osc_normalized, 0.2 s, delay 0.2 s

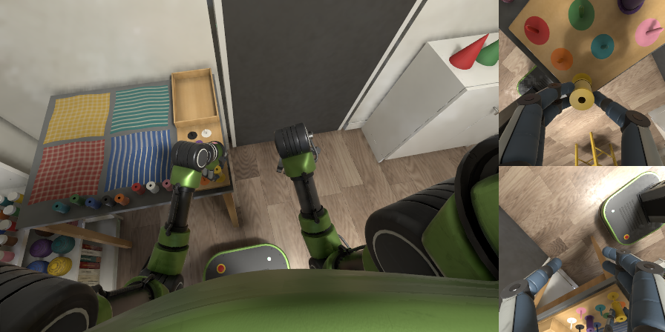R 418 -202 133, 0 0 -100, -87 50 0, 60, tips 0 -39 145, 12 38 146, -12 38 146. L 448 39 76, 1 0 -100, 72 -70 0, 23, tips 0 22 145, 12 -19 146, -12 -17 146. Base. Camera 93 -12 808, 43 -8 -90, -18 -98 0

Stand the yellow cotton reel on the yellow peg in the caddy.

[0.000, 0.000, 0.000, 0.000, 0.000, 0.000, 0.04, 0.000, 0.000, 0.000, 0.000, 0.000, 0.000, 0.000, 0.000, 0.000, -0.002, -0.002, -0.022, 0.000, 0.000, 0.000, 0.88, 0.000, 0.000, 0.000, 0.000, 0.000, 0.000, 0.000, 0.000, 0.000, 0.000, 0.000, 0.000]
